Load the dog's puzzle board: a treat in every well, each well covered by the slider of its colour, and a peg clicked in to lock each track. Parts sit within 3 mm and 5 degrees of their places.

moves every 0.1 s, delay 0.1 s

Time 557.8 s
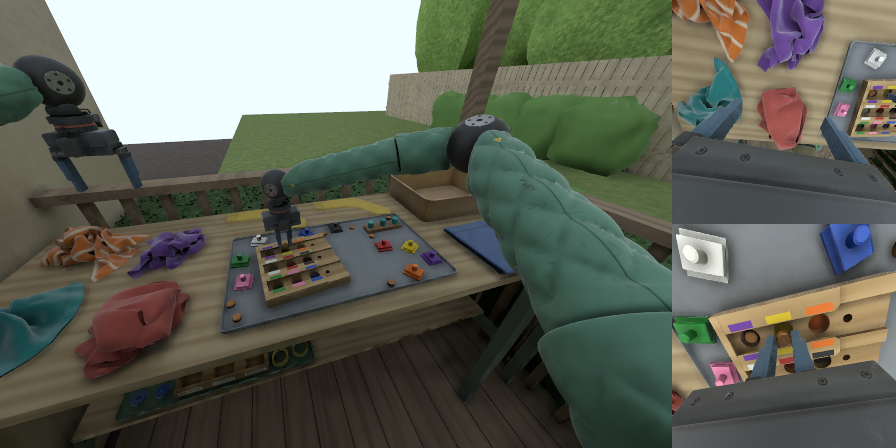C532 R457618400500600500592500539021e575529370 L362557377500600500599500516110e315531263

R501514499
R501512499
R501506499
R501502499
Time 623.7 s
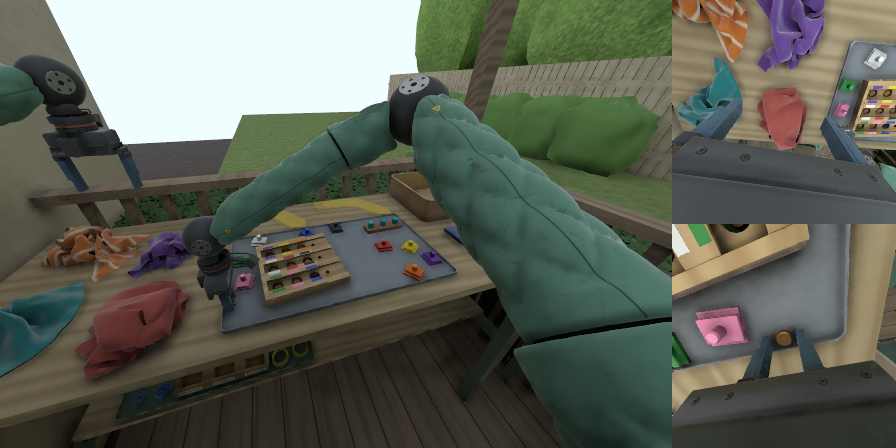C532 R429627348500600500530500405028e539513364 L362557377500600500599500516110e315531264

hold
hold
R501492500
R503482500500501500500
R507472502500505500500
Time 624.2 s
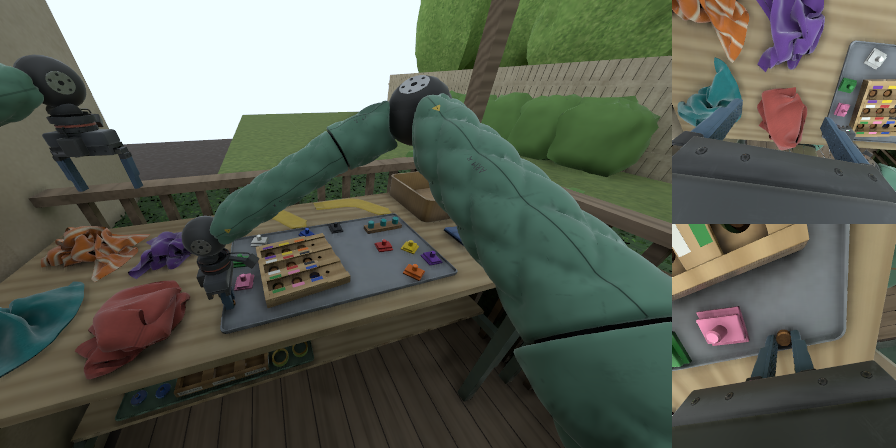C532 R429626348500600500530500405020e539513364 L362557377500600500599500516110e315531264

R512469504501509500500e515480494
R518479506500513500500e517484495
R522491507500516500500e518489497
R524498509500517500500e519493498
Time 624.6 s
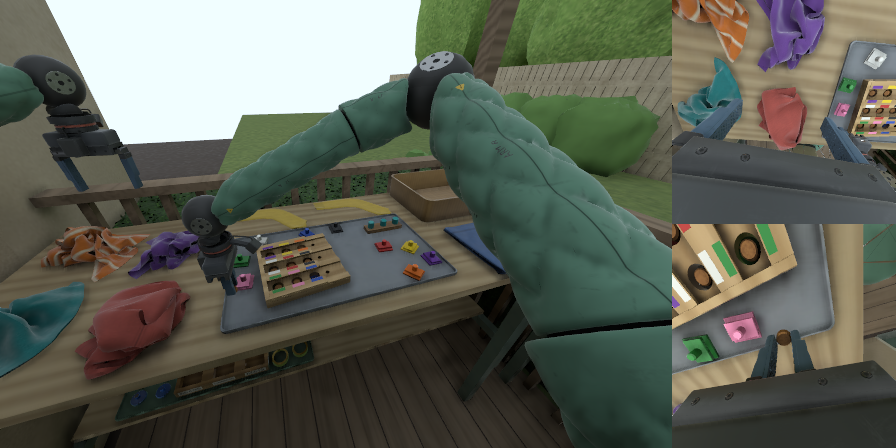C532 R433615350500600500518500402020e546504362 L362557377500600500599500516110e315531264

R524499509500518500500e519493498
R524501508500518500500e519495499
R524500509500518500500e517494498
R525500509500518500500
